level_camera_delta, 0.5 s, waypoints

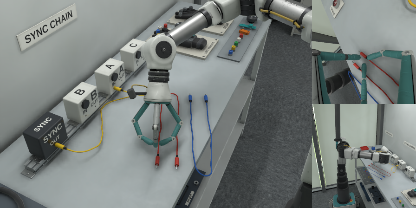R 0 687 611, -4 83 -56, 5 56 83, 22, tips 0 -18 168, 15 8 167, -15 9 167. Base. Camera 714, 0 64 77, 100 0 0

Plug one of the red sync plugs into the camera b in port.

R507538487501493499501t500500500i500500500m500500500 B500500500
